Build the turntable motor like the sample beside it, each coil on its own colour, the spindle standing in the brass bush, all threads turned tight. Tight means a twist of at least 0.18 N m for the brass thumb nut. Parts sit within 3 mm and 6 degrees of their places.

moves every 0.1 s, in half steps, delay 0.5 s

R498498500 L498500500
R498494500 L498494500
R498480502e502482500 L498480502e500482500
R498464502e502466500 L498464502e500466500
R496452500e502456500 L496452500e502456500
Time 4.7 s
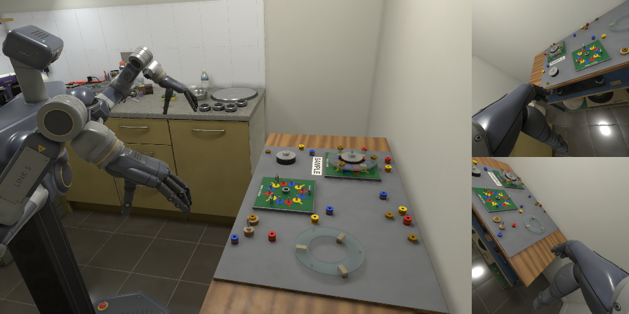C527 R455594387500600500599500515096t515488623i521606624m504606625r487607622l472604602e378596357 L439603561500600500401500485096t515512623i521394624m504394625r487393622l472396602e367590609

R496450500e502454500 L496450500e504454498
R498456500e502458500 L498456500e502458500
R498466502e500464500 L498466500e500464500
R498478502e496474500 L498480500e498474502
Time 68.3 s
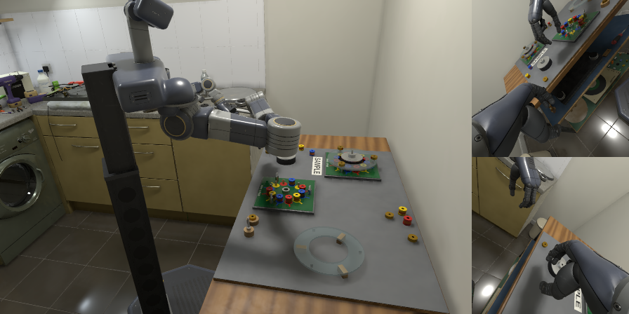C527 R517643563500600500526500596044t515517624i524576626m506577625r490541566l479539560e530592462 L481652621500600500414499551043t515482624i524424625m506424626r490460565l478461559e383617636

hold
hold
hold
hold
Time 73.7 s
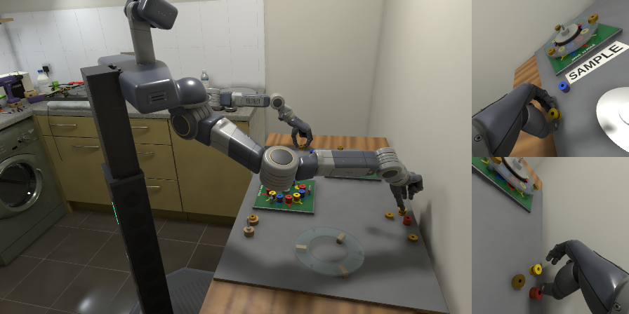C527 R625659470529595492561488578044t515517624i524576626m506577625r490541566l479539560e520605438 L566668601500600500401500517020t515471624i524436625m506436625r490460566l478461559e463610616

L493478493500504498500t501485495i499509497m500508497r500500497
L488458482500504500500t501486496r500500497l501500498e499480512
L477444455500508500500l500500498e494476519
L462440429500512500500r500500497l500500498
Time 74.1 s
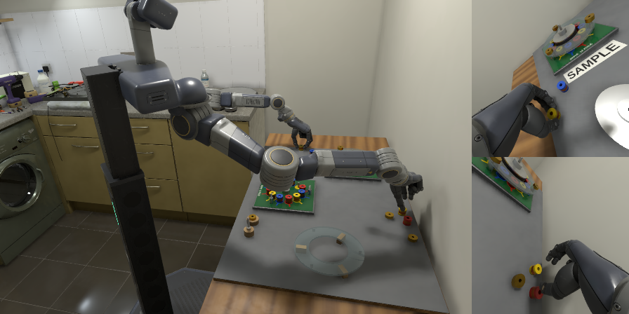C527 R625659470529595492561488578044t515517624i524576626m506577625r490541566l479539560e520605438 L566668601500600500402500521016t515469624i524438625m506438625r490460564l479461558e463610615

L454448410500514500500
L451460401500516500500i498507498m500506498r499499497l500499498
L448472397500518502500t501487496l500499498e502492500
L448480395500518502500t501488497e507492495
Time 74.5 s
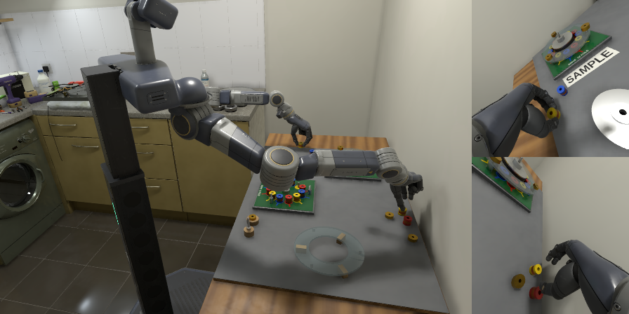C527 R625659470529595492561488578044t515517624i524576626m506577625r490541566l479539560e520605438 L564661596500600500403500525015t515468624i524438625m506438625r491460561l479461555e462607619

L448484393500518500500t501489497i499507498r500499499l500499499e512500487
L446490393500518500500i499506498m500506498l500499499e516502482
L446494393498518500500t501490497m500505498r500499499e519502478
L448498395498518500500m500504498r500499499l500499499e523502473
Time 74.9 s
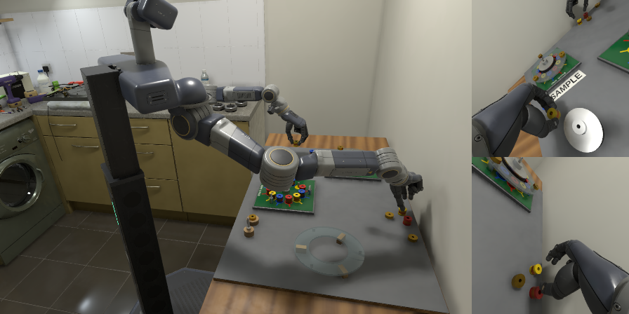C527 R625659470529595492561488578044t515517624i524576626m506577625r490541566l479539560e520605438 L553652575500600501407500536015t515469624i524438625m506438625r490459558l479460553e460606621

L448504395500520502500t501491498i499505499r500498499
L448506395500520500500
L448512397500518500500t501490497
L452520410498514500500e523508456
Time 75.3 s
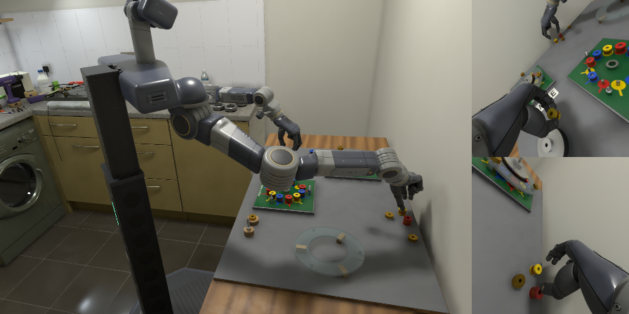C527 R625659470529595492561488578044t515517624i524576626m506577625r490541566l479539560e520605438 L542650551501600500413500549015t515469624i524438625m506438625r490459557l478459551e463606618

L470530444498508500500t501492498i500504499m500504499
L488536480t501493498
L494526497
hold
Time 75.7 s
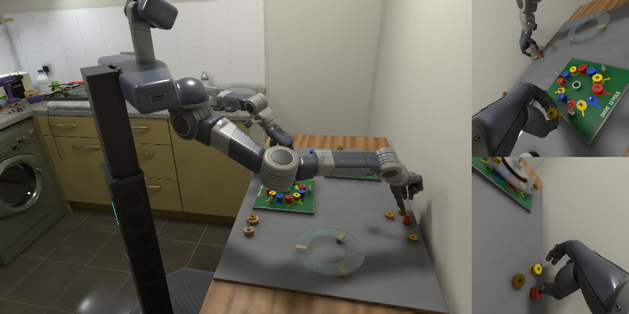C527 R625659470529595492561488578044t515517624i524576626m506577625r490541566l479539560e520605438 L531652527500600501421500561016t515469624i524438625m506438625r490457556l478458551e469607610

L498498502t501494499m500503499
Li499503499
hold
Lt501494499r500500501l501500501
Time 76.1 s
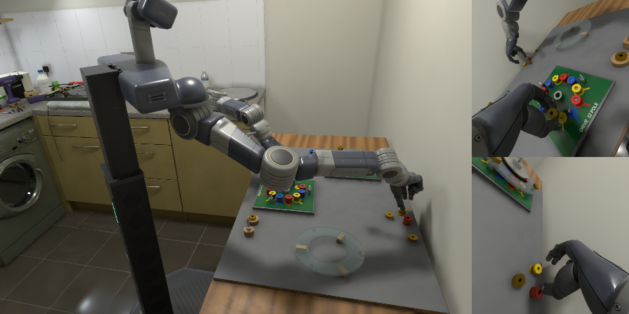C527 R625659470529595492561488578044t515517624i524576626m506577625r490541566l479539560e520605438 L528658520500600500423500564016t515469624i524438626m506438625r490457556l478458551e470610606

Lt501495499i499502499m500502499l501501501
Lt500496499r500501502l501501502
Lt500497499m500501499r500501502l500501502
Lr500501503l500501502
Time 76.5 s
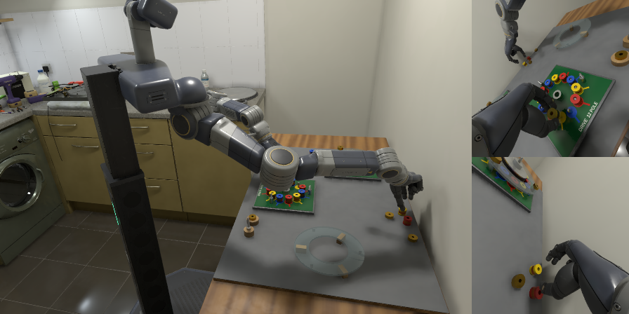C527 R625659470529595492561488578044t515517624i524576626m506577625r490541566l479539560e520605438 L528658520500600500423500564016t515470624i524438625m506438625r490457556l478458551e470610606

R496500502t500504500i500496500m501496500 Lt500494498m500503499r500501501
R499516512t501504500i500498500m500499500l500500499 L496504502t501490497i499504499m500504498r499500499l500500499
R500532520t501509498i499495499m500496499r500500498l500501498 L496510502t501487496i499506498m499506498
R500536516t500501500i500498500m500499500r500499500l500501500 L496516502t501486496i499507498m499507497r500499498
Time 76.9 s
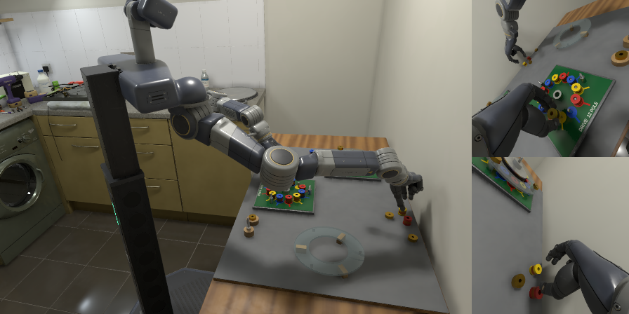C527 R625659470529595492561488578044t515517624i524576626m506577625r490541566l479539560e520605438 L528658520500600500423500564017t516470624i524438625m506438625r490458558l479459553e470610606

R497532506t500506499i499496499m500496499r500500499l500500499 L498520502i499508498r500499498l500499499
R496518502t500498501i500500501m500499501r500500501l500500501 L498520500t501486496l500499499
Rt500504500i500498500m500498500 L496518500
Rt500497501i500501501m500500501l500500501 L496512502t501487496m500506498
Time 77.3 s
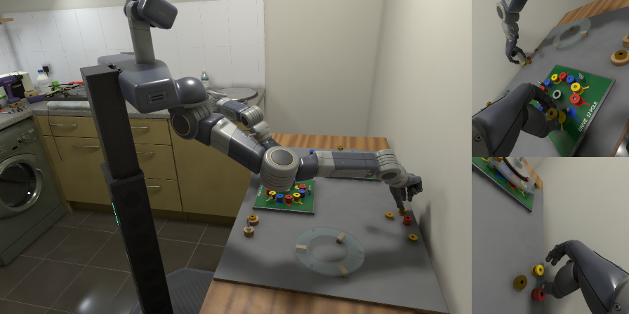C527 R625663472529595492561488578037t515522624i524573625m506574625r490541566l479539559e521607440 L528659520500600500423500564016t516469624i524438625m506438625r490458558l478460553e470611606

Ri500501500 Lt501489497i499507498
Lt501490497i499506498m501505498
Lt501491497
Rt500505500i500495500m500496500 Lt500494498i499504499m500503499
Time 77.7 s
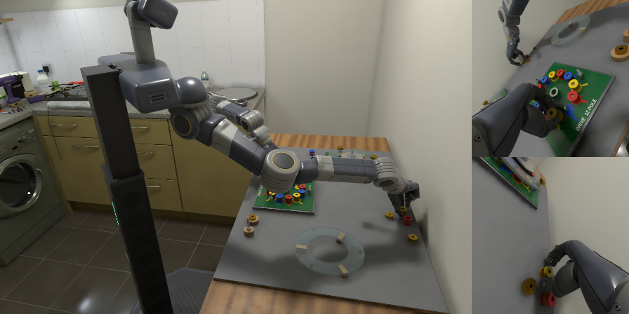C527 R625668473529595492561488578032t515524624i523571626m506572625r490540566l479539559e521610442 L528664520500600500423500564015t515468624i524438625m505439624r490457556l478458551e469614605

R496498500500502500500t500506500m500495500 Lt500498500i500501500m499501500
R496496500500504500500t500506500i500494500m500495500 L496498500500496500500t500501500i500499500m499499500
R496496502500504500500t500505500i500494500m500495500 Lt500501500i500498500m500498500
R498498502500504500500t500502499i500498499m500499499 L498496502500496500500t500503500i500497500m500497500
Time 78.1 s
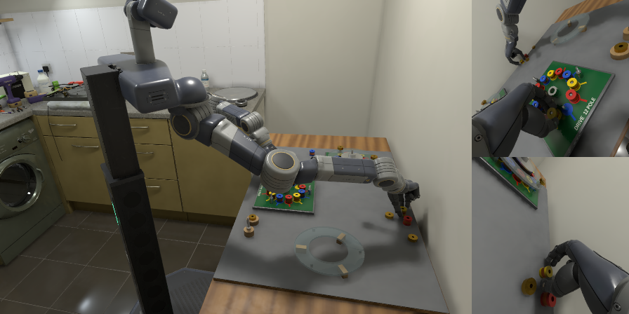C527 R625668473529595492561488578034t515522625i523572626m506572625r490540566l479539560e521610442 L528665520500600500423500564015t515469624i524438625m506438625r490457556l478458551e468614605

R498498502500504500500t500508498i500496499m500496499r500500499l500500499 L500478502t500504500i500496500m500496500
R496498502500504500500t501514496i499494498m500494498r500500497l500500497 L503456508500496500500t500511500i500487500m500488500r500501502l500500501e511472505
R496496502500506500500t501517495i499491498m500492497l501500497 L522448535500490500500i499489500r500502506l501503503
R496492502r500500497 L543450564500482500500m501492500r500502506l501502505
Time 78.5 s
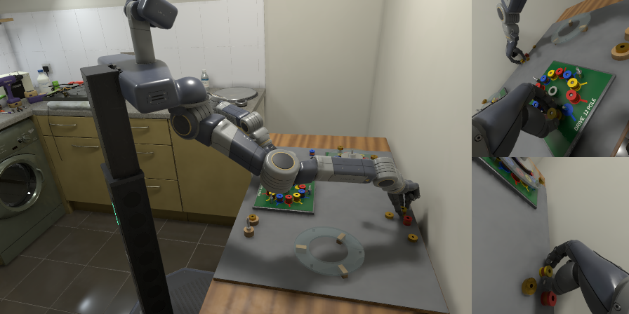C527 R625668472529595491563488577022t515529625i523565626m506566625r490540566l479539560e521609442 L528664520500600500422500562018t515471624i524437625m505437625r490457556l478458551e468614605

R489474505m500492497r500500497l501501498e498482486 L558462586500476500500t500503500r500501502l500501503
R476452513l500500498 L565476596500474500500r500501503l500500502
R448438528m500493498r500500497l500500498 L567488599500472500500r500500504l500500502e494484517
R418436543500498500500t501514496r500500497l500500498 L567496599500472500500e497486512
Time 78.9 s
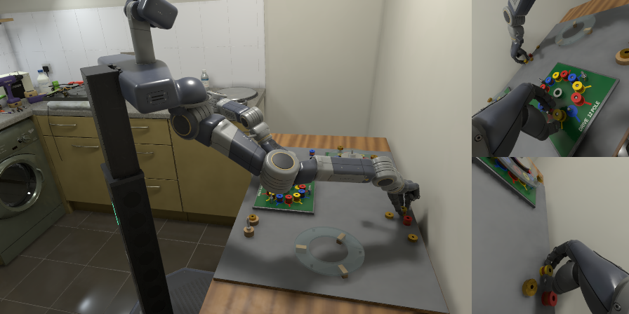C527 R625668472528596491566488575016t515532624i524563625m506564625r490540564l479539557e521609441 L530657523500600500419500558038t515479624i524426626m506427625r490459559l478459553e470610607

R397448552500496500500t501513496i499493498m500494498l500501498 L567500599502472498500r500500502l501500502e499490506
R388464559500496500500t501511497i499494498r499501497l500501498 L569506599502472498500r500500501l501500502e504492498
R388478563t501510497m499495498l500501498 L569512599500470498500e509494491
R388486563500498502500t501509497i499495498m499496498 L567516599500472498500e512496485
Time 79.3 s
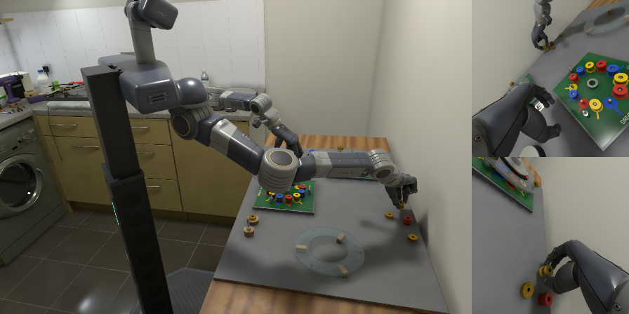C527 R620660476528595490566488574016t515532624i524563625m506563625r491540561l479540555e517604434 L545651543499600500409500541043t515482624i523424626m506424625r490460564l478461556e468606612

R386492563t501508498i499496499r500501499l500501499 L565522594500474498500e519500474
R386498563502496500500t501509498l500501499e473526487 L560526586500474498500e522498466
R386504563t501513496i499494498m500495498r500502499e478542495 L544526566502480498500
R388508561i499493498m500494498 L527520542502488498500
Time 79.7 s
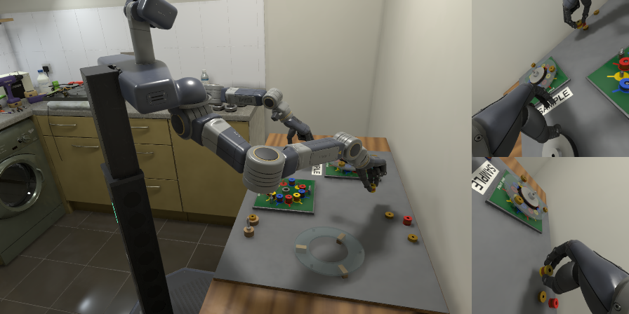C527 R597651488529595490564488576016t515532624i524563625m506563625r490541557l479541552e508595422 L560653565499600500402499520043t515482624i523424626m506424625r490460566l479461559e468604613

R390516559500498502500 L512512520
R397522556500496502500 L502504504500498498500
R420524545
R446520530500498500500t501511497 L496498500
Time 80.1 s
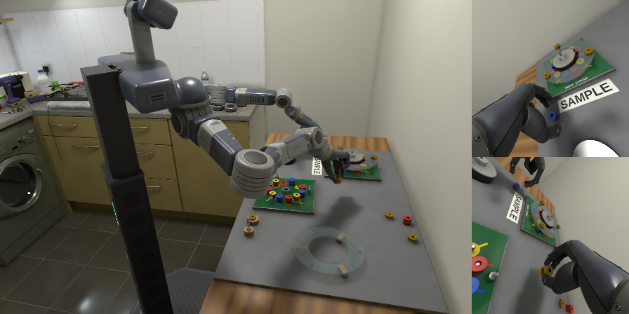C527 R572651502529595491562488577016t516532624i524563625m506563624r490542556l478542551e501599418 L574658584499600500400499502043t515482624i523424626m506424625r490460566l479461559e472604607

R472510515i499494498
Rt500510497m500495498
hold
Ri499495499
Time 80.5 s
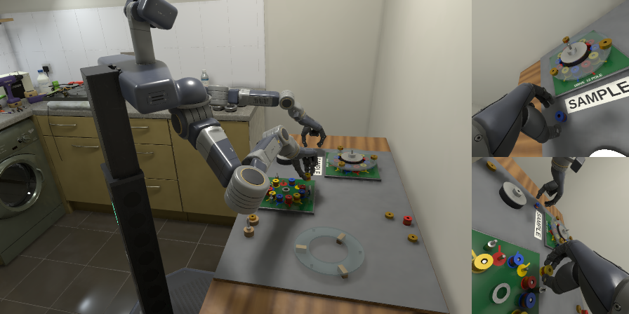C527 R551656513529595492561488578015t516532624i524562625m506563625r490543556l478542551e499611421 L576660586500600500400500499043t515482624i523424626m506424625r490460566l479461559e473604605

hold
Rt501510497
hold
hold
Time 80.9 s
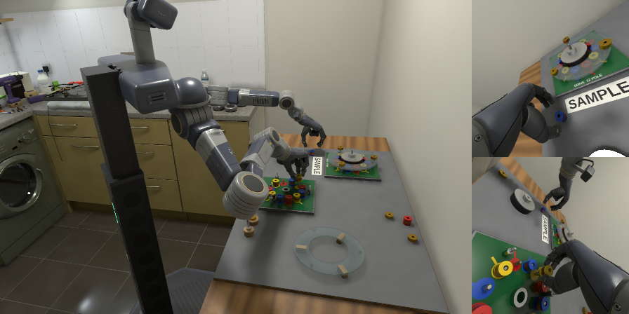C527 R548657515529595492561488578016t515532624i524562625m506563625r490543556l478542551e498614422 L576660586500600500400500500043t515482624i523424626m506424625r490460566l479461559e473604605

Rt500509498m501496499
R496500502t500508498
R498500502i499496499
R498500500t500507498
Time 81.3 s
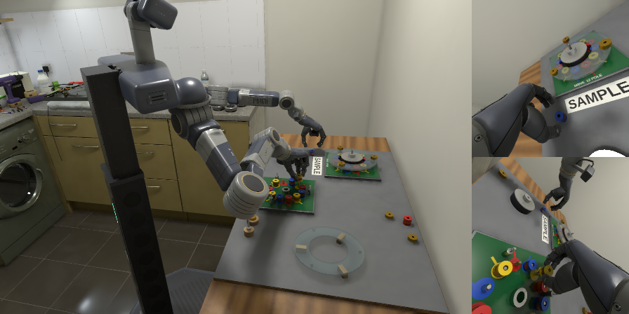C527 R548657515529595492561488578016t516532624i524562625m506563625r490543556l478542551e498614422 L576660586500600500400500500043t515482624i523424626m506424625r490460566l479461559e473604605

Rt500506498i499497499m500497498
Rt500505499m500497499r500500501l501499501
Ri499498499r500499502l501499502
Rt501509498i499496499m500496499 L496500500t500496500i500505500m500504500
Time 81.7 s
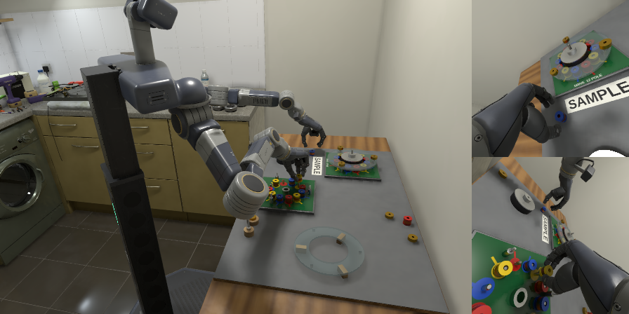C527 R548657515529595492561488578016t515531624i524562625m507563625r490543556l478542551e498614422 L576660586500600500400500500043t515482624i523424626m506424625r490460566l479461559e473604605

R496502500501500506500t501511497r499500500l500501500 L498514500t500497500i500502500m500501500
R496508498503500510500t501509497r500501499 L498532500t501491499i500504499m500504499r500500498l500500499
R498514498503500506500t501508498 L496536500t500499500i500501500m500501500r500500499l500500501
R498520500t500506498i499496499 L496532500t500494499i500505499m500504499r500500499l500500499
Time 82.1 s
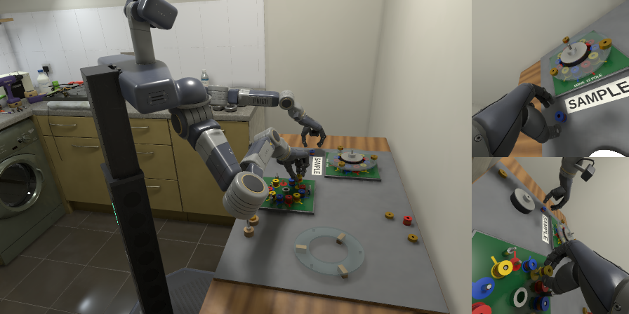C527 R548658515529595492561488578017t515530624i524562625m507563625r490543557l479541552e498614422 L576660586500600500400500500043t515482624i523424626m506424625r490460566l479461559e473604605

R496524500 L496518500500500500500t499502501i500500501m500500501r500500501l500500501
R496524500l500499500e498506502 Lt500496500i500502500m500502500r500500501l501500500
R496514500t501508498e500502502 Lt500503501i500498501m500499501l500500501
Rt501509498i499495499m500495498 Li500499500
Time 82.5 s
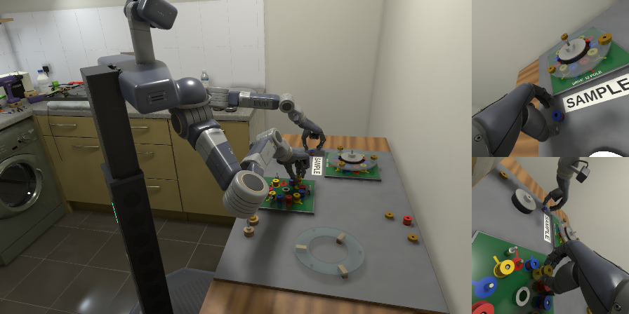C527 R548659514524597493561490578016t516531624i524563625m507563625r490543557l478542552e498613421 L576665586500600500400500500034t516477624i523428625m506427625r490460565l479461559e473605604

Rt501510498l500500499
Rr500500499
Rt501507498i499496498m500496498 Lt500495500i500505500m500504500
R498500502500502500500t500502499i500499499m500498499l500500501 L496498500500502500500i500506500m500505500
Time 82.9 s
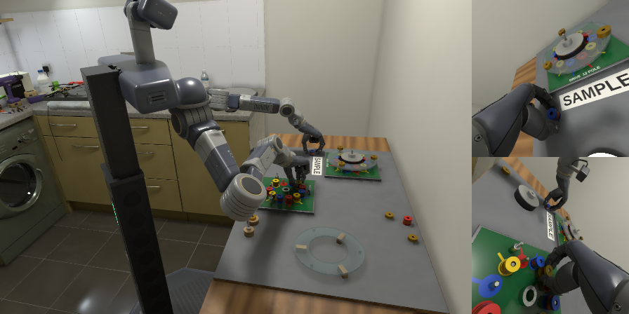C527 R548664514524597494561490578016t515531624i524563625m507563625r490543557l478541552e497615421 L576668586500600500400500500031t515475624i523429626m506429625r490460566l479461559e473607603

R498500502500504500500t500499500i500501500m500501500r500500501l500500501 L498498500500504500500t500494500i500506500m500505500
R498500502500504500500t500498500i500502500m500502500 L498498502500504500500t500495500i500506500m500505500
R498496500500504500500t500497500i500504500m500504500 L496498502500504500500t500499500i500501500m500501500
R498478500t500496500i500504500m500504500 L496498500500504500500t500494499i500504499m500503499r500500499l501500499
R504456497t500488500i500512500m500511500r500499502l501498503 L496498500500506500500t501488497i499507498m500506498r500500497l501500497
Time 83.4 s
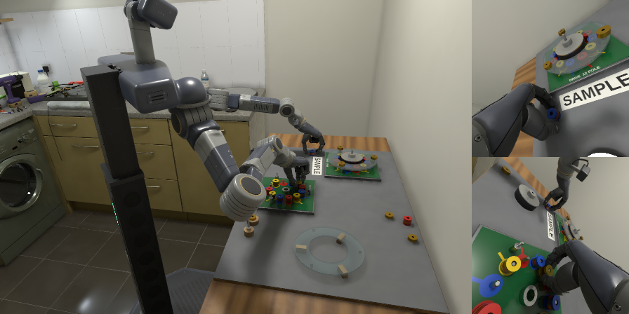C527 R548664514524597494562490578016t515532624i524563625m507563625r490543556l478541551e496615422 L576668586500600500400500500030t515476625i523430626m506430625r490460566l478461560e473607602

R529446477500502500500i500510500r500497504l501499503 Lt501483494i499509497m500509497
R558446457498504498500r500497504l501498504 L496494500500504500500t501487496i499507498m500507498r500500497l501500497
R579456443498504498500r500498504l501499505 L493476495t501487496i499507498r500500497l501500498
R591470434500504498500r500500502e504444484 L487454488500502498500i499507498m499507497l501500498
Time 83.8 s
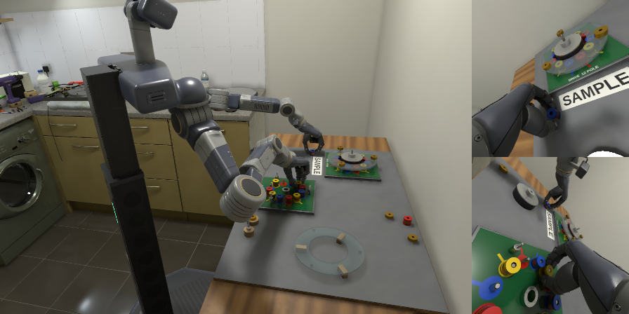C527 R548664514523597493564490576021t515529624i524565625m507566625r490543557l477541552e496616422 L576668586500600500400500503020t515471625i524436626m506435625r490460566l478461560e473607602

R595482431500506498500r500500502e505456491 L472436468498504500500r500500497l500500498
R595488431498506498500r500500502e510468497 L456428446498508500500l500500498e488476537
R593496433498504496500r500500502l500500501e516478504 L442436429500510500500e488478533
R595500433498506496500r500500502e519488508 L433450417500512500500m500506498r500499497l500499498e491488523
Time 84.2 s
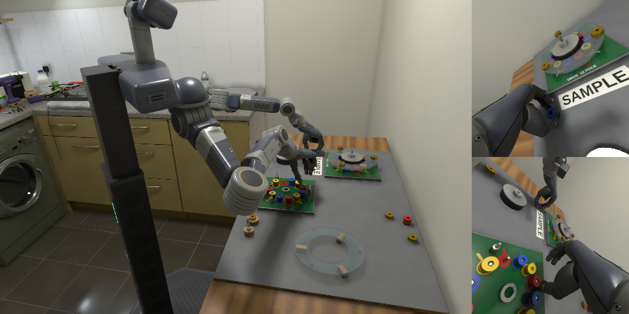C527 R557653508524597492565490575043t515518624i524576625m507576625r490540561l478539556e499605418 L576668586499600501400499506016t515468624i524438625m507437625r490460563l479461556e473607603

R595504431498506498500e524498515 L430464409500514502500e492496513
R595508431498506498500e530506522 L429476407500514502500e498498504
R595514431498506496500e533516528 L429486405500514500500t501488496r499499499l500499499e502500498
R591520432498504496500e538524535 L427494405500514500500
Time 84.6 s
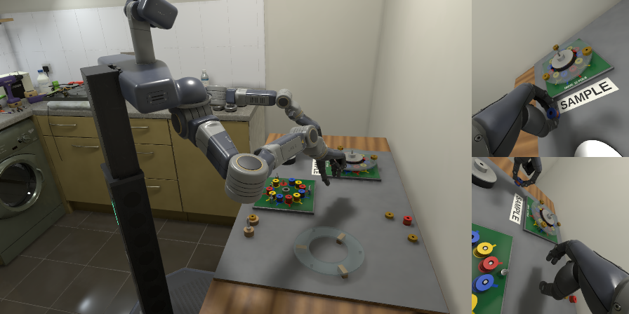C527 R579649492524597491568490573044t515517624i524577625m507577625r490540564l479539559e500596417 L569654577500600500401500511015t515468624i524438625m506437625r490460559l479461554e469603611

R588524436498504498500e543528543 L427500405500516502500
R582528441498506498500e544526550 L427506407500516502500t501488497i499506498r500498499l500499499
R562528455 L429514407498514502500
R540522471498502498500 L430522409498514500500
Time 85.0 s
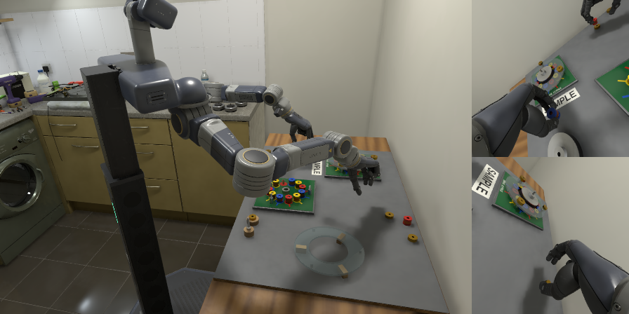C527 R601651477526596489571489570044t515517624i524577625m507577625r490540565l479539560e506597421 L554647557500600500402500521015t515468624i524438625m506437625r490459557l479460552e468602613

R516514488 L432530413500514500500
L437534422500512500500m500505498e515518461
L451534442500508500500t501490497i499505499e510514469
L468528462500506500500
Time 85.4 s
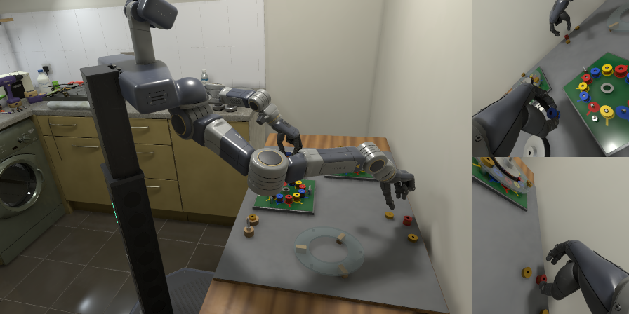C527 R620657463526596488573489567044t515517624i524577625m507577625r490540565l479539560e515602431 L539648536500600501405500532016t515468624i524438625m506437625r490458556l478458551e470604609

L484516482t501491498m500504499
Lt500492498i499505499
Li499504499
Lt500494498m500503499
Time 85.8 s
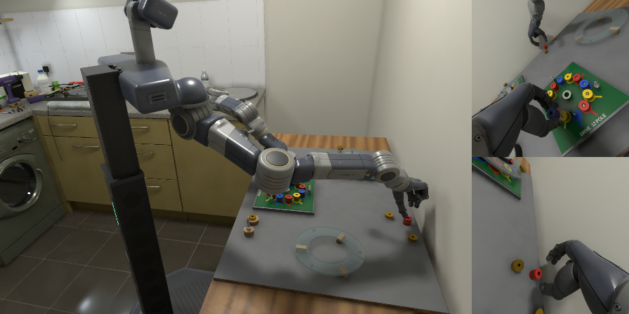C527 R624660460527596487574488567044t515517624i524577625m507577625r490540565l479539560e517604433 L525655518500600500409500540016t515468624i524438625m506437625r490457556l478458551e473609602

R496496500 Lt500495499i500503499r500500501l501501501
Lt500496499i500502499m500502499r500501502
Ll501501502
Lt501495499r500501502
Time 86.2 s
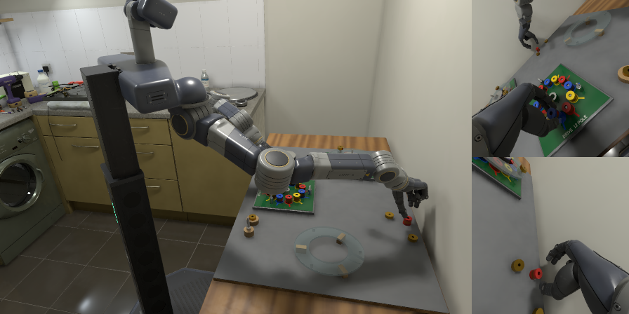C527 R624660460527595487574488567044t515517624i524577625m507577625r490540565l479539560e517604433 L522658514500600501409500542016t515469624i524438625m506437625r490457556l478458551e473610600

Lt501494498i499503499m500503499
Lt501492498m500504499r500499500
Lt501491498i499504499r500499498l500499499
Lt501489497i499505499m500505498
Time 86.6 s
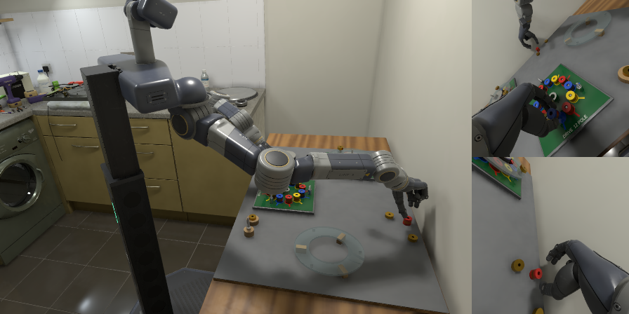C527 R624659460527595487574488567044t515517624i524577625m507577625r490540565l479539560e517604433 L522658514500600500409500542017t515469624i524438625m506437625r490457557l478459552e473610600

hold
Li499506498l500500499
Lt501491497r500499499
Lt501492498i500505498
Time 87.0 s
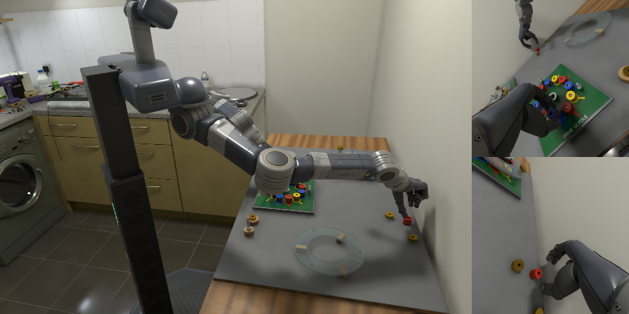C527 R624659460527595487574488567044t515517624i524577625m507577625r490540565l479539560e517604433 L522658514500600500409500542017t515469624i523438625m506437625r490458559l479459553e473610600

R496496502 Lt501493498i500504499
Lt501490497i499505499
R498506502t500505500i500495500m500496500 L496500500t501489497m500505498
R498524502 L494504499
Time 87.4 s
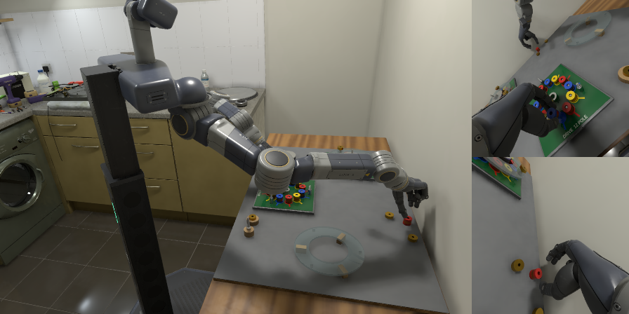C527 R624659460527595487574488567044t515517624i524577625m507577625r490540565l479539560e517604433 L522658514500600500409500542016t515468624i523438625m506437625r490457557l478458551e473610600

R498536502t500501500i499500500m499500500 L494510499
R496538502t500505500i500498500m500498500r500501500l500500499 L496518502t501491498
R496526502t500501500i500499500r500501501l501500500 L496522502
R496510502t500505499i500496499r500501500 L496524502i499504499m499504499
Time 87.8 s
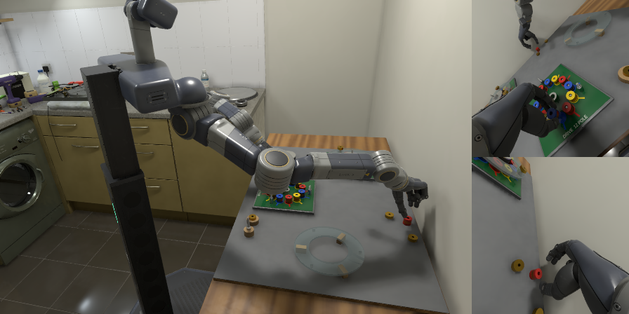C527 R624659460527595487574488567044t515517624i524576625m507577625r490540565l479539560e517604433 L522658514500600500409500542016t516469624i524438625m507437625r490457556l478458551e473610600

Rt500499500i500499500l500500501 L496518502t500492498
L496508502t500493498i500504499
Ri500501501 Lt500495499i500504499m500504499r500501500
Lt501496499i500503499m500503499r500501501l501500501
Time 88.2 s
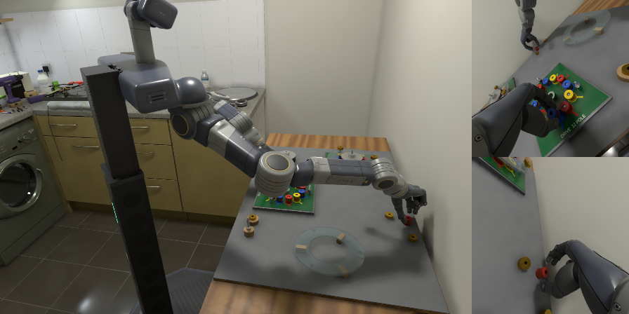C527 R624668460527596487574489567036t515522624i524573625m506574625r490540565l479539559e517609436 L522661514500600500409500542016t516469624i523438625m507437625r490457556l478458551e472612600

Lr500501502l501501502
Rt500505500i500494500m500492500 L496500500500498500500t500498500i500501500m500501500r500500501l500500501
R498496502500498498500m500490500 L496498500500496500500t500499500i500501500m500501500r500499499l499500499
R498496500500496498500i500494499m500495500 L498498500500496500500t500501500i500499500m500498500
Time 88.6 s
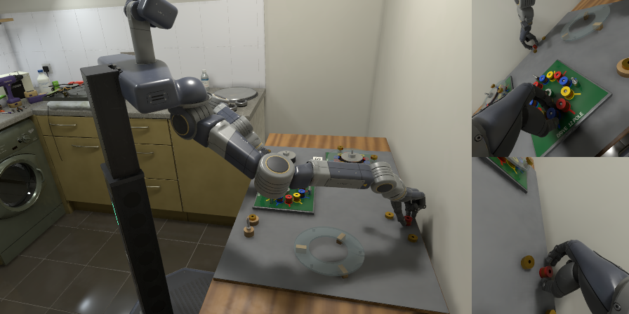C527 R624668460527595487574488567034t515523624i524571625m507572625r490541566l479539560e517609436 L522665514500600500409500542016t515469624i524438626m506437625r490457556l478458551e471614600

R496498500500494500500t500504500i500495500m500497500 L498500500500496500500t500503500i500497500m500497500l500500499
R496498502500494500500t500504500 L496490502t500504500i500496500m500496500
R496498502500496500500t500504500 L496470502t500508500i500491500m500492500r500501502l501500501e508482501
R496498502500496500500t500505499i500498499m500497499l500500499 L495448509t500511500i500488500m500490500l501502503e509470511
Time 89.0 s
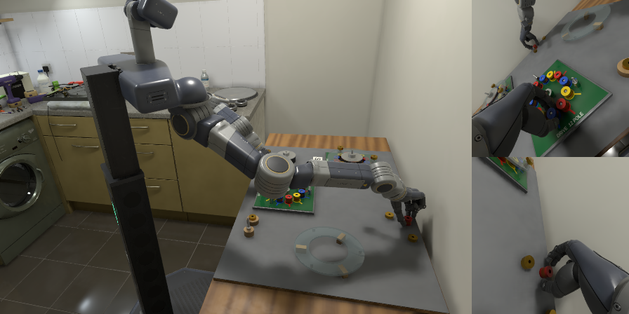C527 R624668460527595487573488567029t515524624i524569626m507568625r490541566l478539560e517609436 L522665514500600500409500541017t515469625i524438626m506436626r490458558l478459552e471614600

R496498502500496500500t501510497i499495498m499494498r500500497l501500497 L489430525i500491500r500503504l501502505e503468525
R494486503500496500500t501514496i499493498m499492497 L482426550500498500500r500503504l500501503e491470543
R485466508t501513496i499494498l501501497 L473436573500496500500r500503504l500500502e474476563
R467448522500496500500t500510498i499495499m500494498r499500497l501500497e480474463 L465452590500496500500r500500505l500500502e457484575
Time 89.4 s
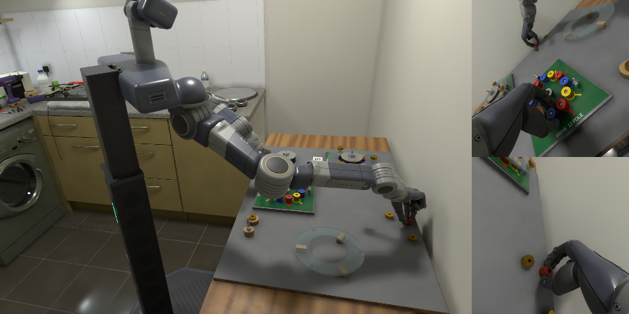C527 R624668460528595488571488570020t515529624i524563626m507564625r490541566l478539560e517610437 L522663514500600500408500539024t515473625i524434626m506433626r490457556l478459551e472613600

R439440539500492500500t500509498e466468450 L462466598500496500500e442494580
R417446552500490500500i500496499r500500497l500500498e456474446 L462480598500496500500e432498576
R406458561500488500500t500509497i500497499r500501497l500500498e455480452 L462492596500496502500l500500502e425504570
R404470565500486500500t500508498m500496499l500500498e458484461 L468498581r499500501e431504554
